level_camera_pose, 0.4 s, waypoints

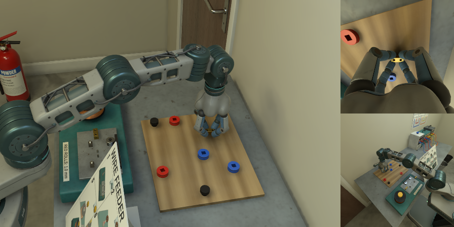R 145 919 941, 0 100 0, 68 0 -73, 19, tips 0 -18 157, 19 0 157, 0 20 157, -21 0 156. Base. Camera 959, 1 67 74, 100 -2 0
R536730485500600500568500427019t500500500i500500500m500500500r500500500 B500500500

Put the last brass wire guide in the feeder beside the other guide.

R530722483511599506560498420004t500511494i484500492m500483492r517500492
